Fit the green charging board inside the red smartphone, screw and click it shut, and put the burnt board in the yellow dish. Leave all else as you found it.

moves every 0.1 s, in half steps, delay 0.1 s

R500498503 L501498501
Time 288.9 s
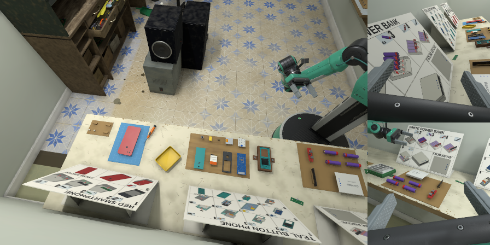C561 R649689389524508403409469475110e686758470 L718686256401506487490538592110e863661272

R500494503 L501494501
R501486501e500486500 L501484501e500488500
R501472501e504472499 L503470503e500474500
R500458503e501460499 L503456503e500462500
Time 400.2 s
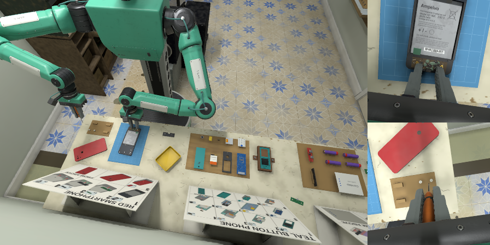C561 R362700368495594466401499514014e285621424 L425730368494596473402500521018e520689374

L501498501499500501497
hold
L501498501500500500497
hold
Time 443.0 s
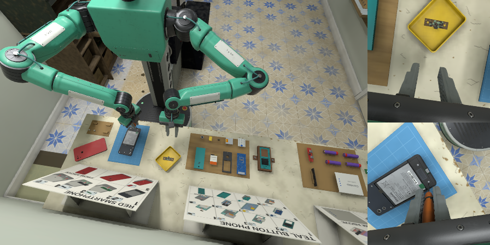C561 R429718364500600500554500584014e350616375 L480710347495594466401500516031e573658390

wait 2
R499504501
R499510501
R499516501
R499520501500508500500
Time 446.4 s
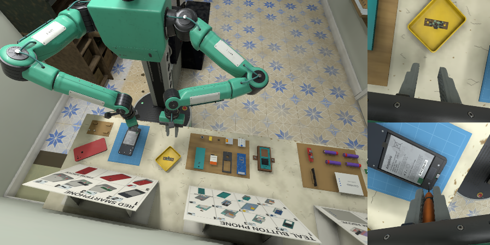C561 R429719363500600500457500590014e351615375 L480710346495594467401500516031e573658390

R497490503499384499500e497506500
R499496501499380499500e497502500
R500500500500380500500
R500500500500380500500
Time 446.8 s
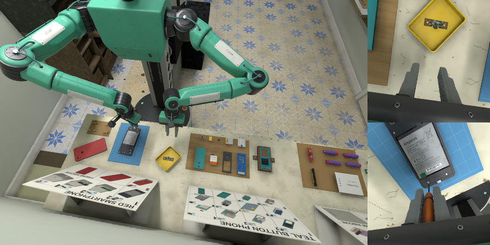C561 R429717363500600500407500538014e350615375 L480710347495594466401500516031e573658390

R499500501499380499500
R499498501500380497500e494508500
R500498503499380499500
R501500501499378499500
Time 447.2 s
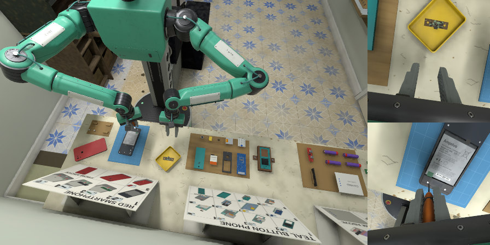C561 R429717363500600500418500443014e349617375 L480710347495594466401500516031e573658390

R500500503500378500500e501508499
R499500501500380500500
R500498503499380499500
R500500503500380497500e497504500
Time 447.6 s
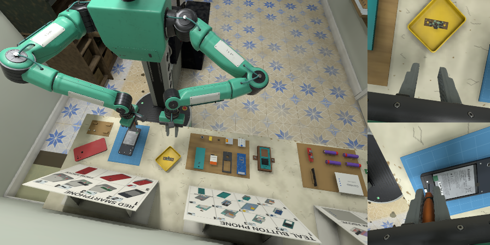C561 R429718363500600500482500402014e349618375 L480710347495594466401500516031e573658390

R500498503501380499500
R500498503500378500500
R499500504499378499500e501506499
R499500504499380499500
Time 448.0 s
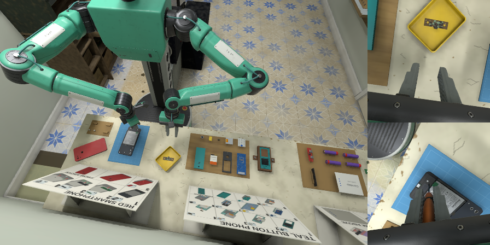C561 R430717363500600500565500424014e349619375 L480710347495594466401500516031e573658390

R499498504499380499500
R499500504500378500500
R497498503500378500500e500504500
R497498503500380500500
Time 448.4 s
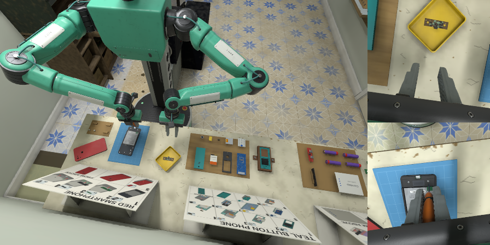C561 R430718363500600500599500514014e348619375 L480710347495594466401500516031e573658390

R497498503499380499500
R497500503499388499500e497502500
R496500501500426500500
R499498501500470500500
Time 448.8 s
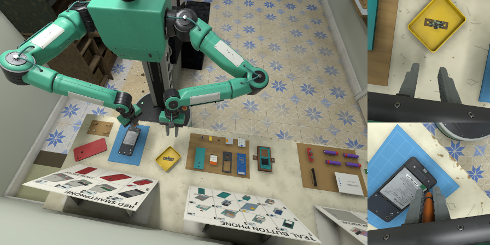C561 R429718364500600500557500582014e348619375 L480710347495594466401500516031e573658390

hold
hold
hold
R496504504
R496510504
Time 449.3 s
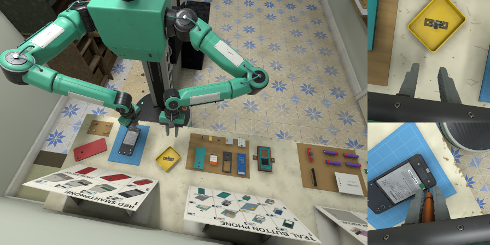C561 R429718363500600500552500586014e348620375 L480710347495594466401500516031e573658390

R497518503
R499522501500508500500
R500524503500548500500
R499530504500594500500
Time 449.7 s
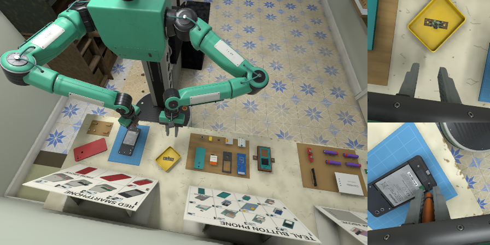C561 R429719364500600500557500582014e348621375 L480710347495594466401500516031e573658390

R500530503500616500500e503522497
R500530503503622500500e503520497
R499530501503622500500e503520497
R500530500501622499500
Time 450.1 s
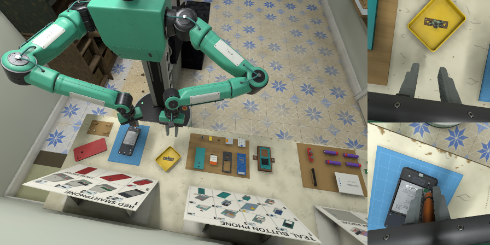C561 R429719364500600499597500524014e348621374 L480710347495594466401500516031e573658390

R500530500500622500500
R500530500500622500500
R497530500500622500500
R497530500499620499500e499518499
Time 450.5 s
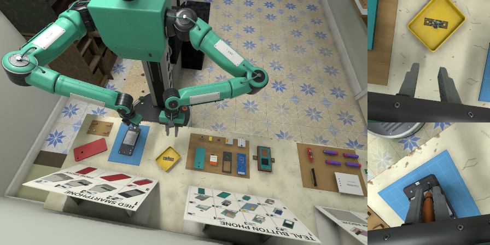C561 R430719364499600500580501440014e348623374 L480710347495594466401500516031e573658390

R497530500499622499500e506518497
R497530500499622501500
R496530499500622500500
R496530499500622500500
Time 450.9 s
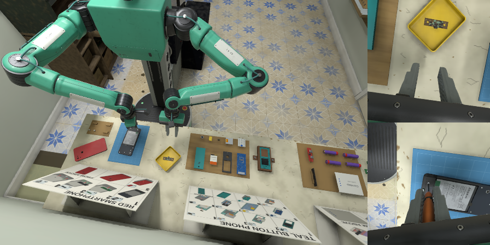C561 R430719363499600500493500400014e348623374 L480710347495594466401500516031e573658390

R494530500499622501500
R494530500499622501500e501518499
R493530501499622501500e501514499
R493530501499622501500
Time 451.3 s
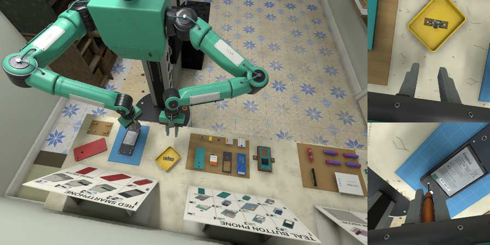C561 R430719363500600501418501442014e347624375 L480710347495594466401500516031e573658390

R494530503499622501500
R494530503499622501500
R496530504500622503500
R496530504501622501500e501524499
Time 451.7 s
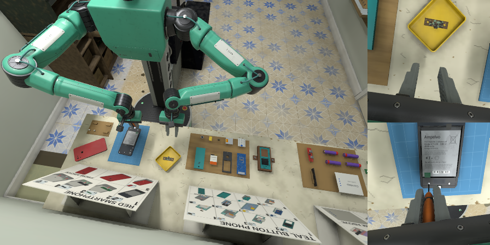C561 R429719363501600500401501516014e346625375 L480710347495594466401500516031e573658390

R496530504501622501500e501522499
R497526506501614501500e499518499
R497512506501572501500
R497496503500520500500
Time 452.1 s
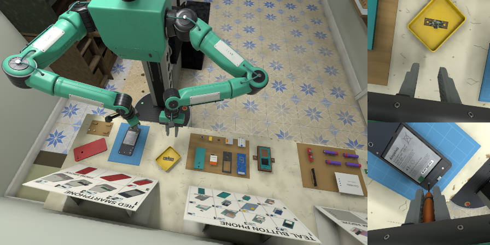C561 R429719363500600500455500589014e345626375 L480710347495594466401500516031e573658390

R497488503500456500500
R499486501500406500500
R499490501499384499500e503492500
R499496501499380499500e500494500
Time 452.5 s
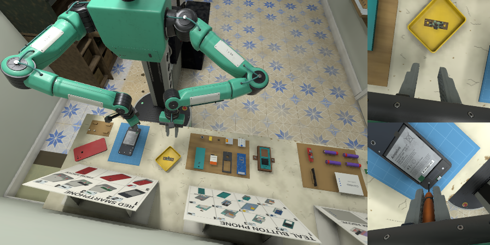C561 R429718363500600500430500572014e345626375 L480710346495594466401500516031e573658390

R500500500499380499500
R500500500499380499500
R501500501499380499500e507498499
R500500503500380500500
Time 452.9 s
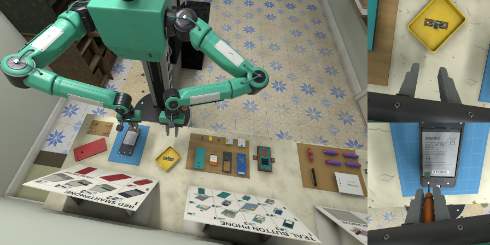C561 R429718363500600500402500480014e346624375 L480710347495594466401500516031e573658390

R500498503500380500500
R501498501499378499500e504500499
R500500503500378497500
R501500504500380497500
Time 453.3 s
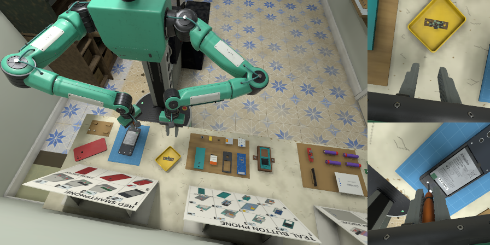C561 R430718363500600500444500417014e346624375 L480710347495594466401500516031e573658390

R501500504499380499500e500500500
R499498504499380499500
R499498504500380500500
R499498504500378500500e504498499
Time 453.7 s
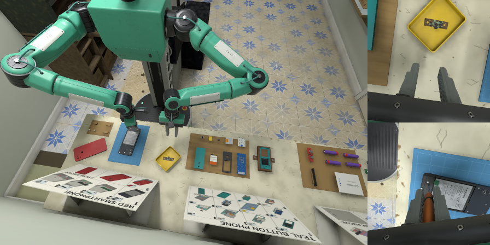C561 R430718363500600500529500404014e346624375 L480710347495594466401500516031e573658390

R499500504499378499500
R499498504499380499500
R496500504500380500500
R497498503500380500500e500498500
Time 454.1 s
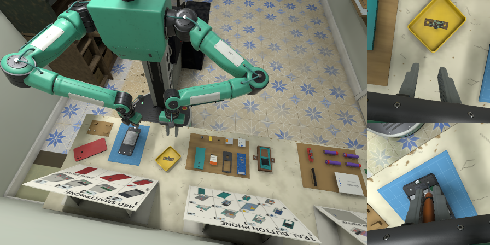C561 R430718364500600500593500462014e346624375 L480710347495594466401500516031e573658390

R497498503499380499500
R497498503499380499500
R496500501500380500500e504498499
R496500501500390500500
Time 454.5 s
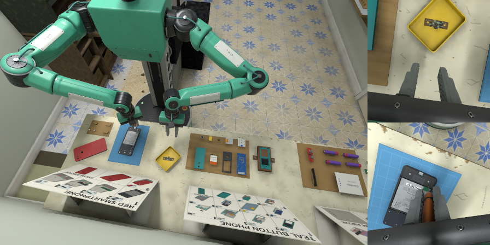C561 R430718364500600500588500548014e346623375 L480710347495594466401500516031e573658390

R497498503500432500500
R497500503500476500500
hold
R499498501
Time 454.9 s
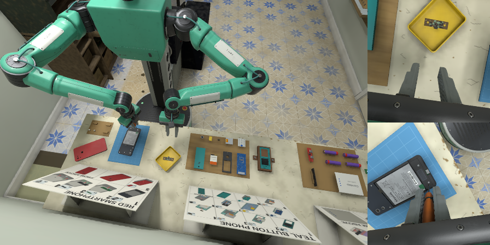C561 R429718364500600500552500585014e346623375 L480710347495594466401500516031e573657390

hold
hold
R499504501
R499510501
R499518501
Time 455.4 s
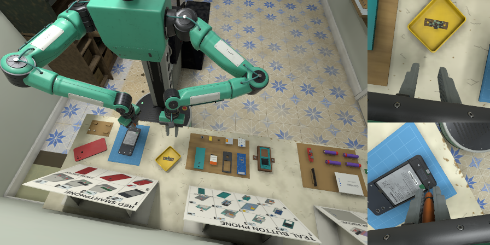C561 R429718364500600500552500585014e346623375 L480710347495594466401500516031e573657390

R499522504499508499500
R499524504500548500500
R499530504500592500500
R500530503503616500500e506524497
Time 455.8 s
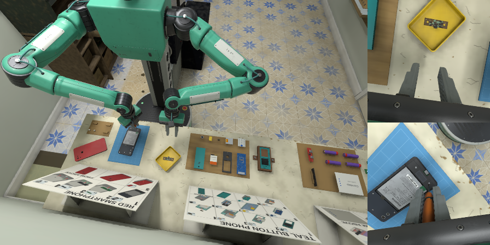C561 R429719364500600499571501571014e347624375 L480710347495594466401500516031e573657390

R500530503501622499500
R500530503501622499500
R499530501501622499500
R499530501501622499500
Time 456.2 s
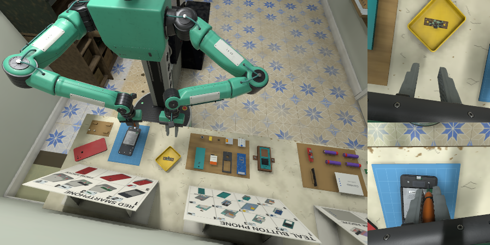C561 R430719364499600500598500480014e346626375 L480710347495594466401500516031e573658390

R500530500500622500500e501526499
R500530500500622500500e501522499
R499530499499622499500e497526500
R497530500499622499500e497526500
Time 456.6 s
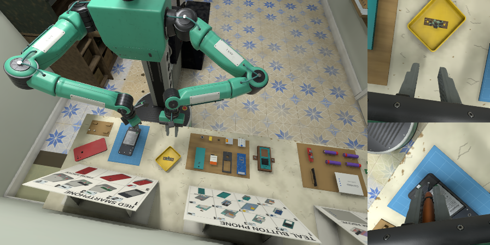C561 R430719363499600500546501411014e346628375 L480710347495594466401500516031e573658390

R497530500499622499500e497526500
R496530499499622499500e497528500
R496530499499622499500e496526501
R496530499499622499500e497528500
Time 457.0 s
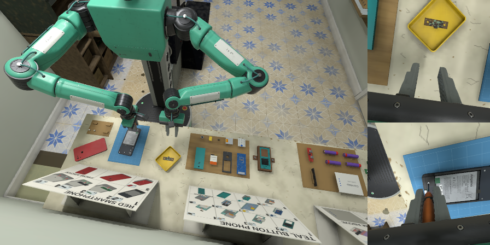C561 R430720363500600501471501404014e345629375 L480710347495594466401500516031e573658390

R496530499499622501500
R494530500499622501500
R494530500499622501500
R493530501499622501500
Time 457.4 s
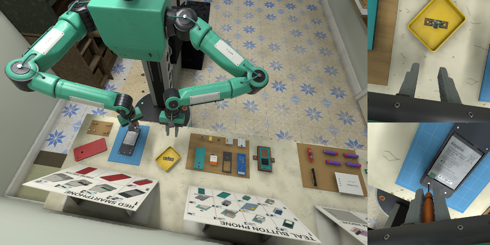C561 R430720363500600500408500462014e344631375 L480710347495594466401500516031e573658390

R494530503499622501500e496526501
R494530503499622501500e499528501
R496530504501622501500e499530501
R496530504501622501500e499528501
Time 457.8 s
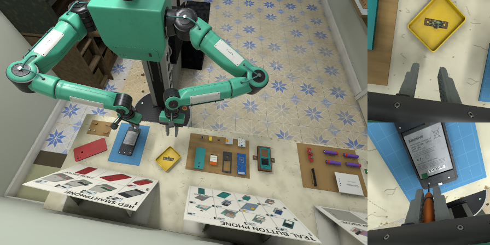C561 R429720363500600500418500557014e342635376 L480710347495594466401500516031e573658390

R496526504501614501500
R497510503500572500500
R497494503500520500500
R499488501500456500500
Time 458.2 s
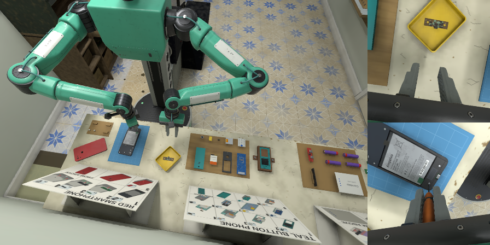C561 R429719363500600500457500590014e342636376 L480710346495594466401500516031e573658390

R499486501500408500500
R497490503499384499500
R499496501499380499500e501486499
R500500500499380499500
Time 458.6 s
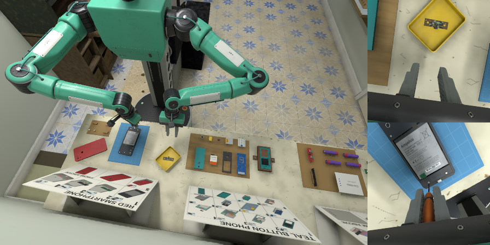C561 R429718363500600500406500535014e342633376 L480710347495594466401500516031e573658390

R500500500500380500500
R500498500499380499500e504488499
R500498503499378499500
R501498504499378499500
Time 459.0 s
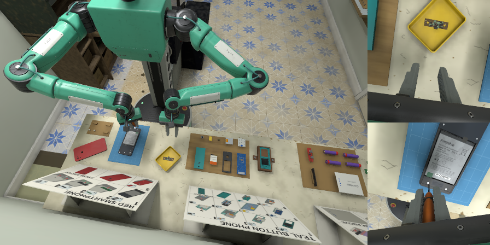C561 R429718362500600500408500460014e343632375 L480710347495594466401500516031e573658390

R501500504500380500500
R500500503500380500500
R500500503500380500500e504494499
R499500504500378497500
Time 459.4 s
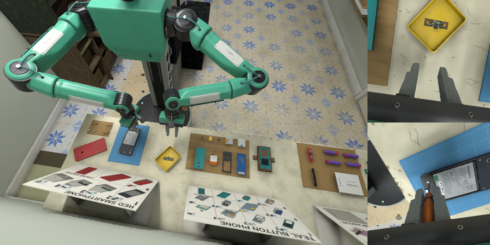C561 R430718363500600500474500404014e344631375 L480710347495594466401500516031e573658390

R499498504500378497500e500492500
R499498504499380499500
R500498503499380499500
R499500504500380500500
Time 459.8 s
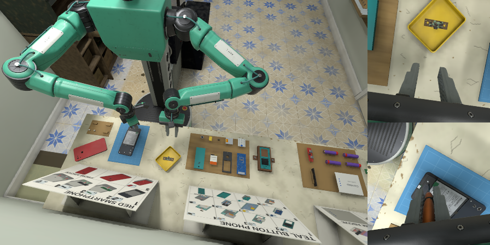C561 R430718363500600500567500426014e344629375 L480710347495594466401500516031e573657390

R497498503500380500500e507494499
R497500503499378499500
R497500503499378499500
R496498504500380500500
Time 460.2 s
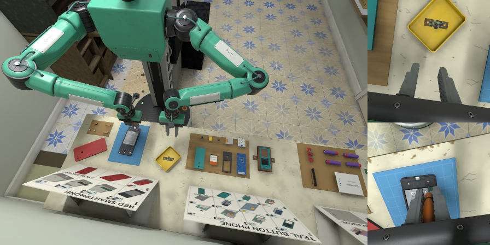C561 R430718363500600500600500495014e345627375 L480710347495594466401500516031e573658390

R496498504500380500500e500492500
R496498501499380499500
R499498501499390499500
R499498501500432500500
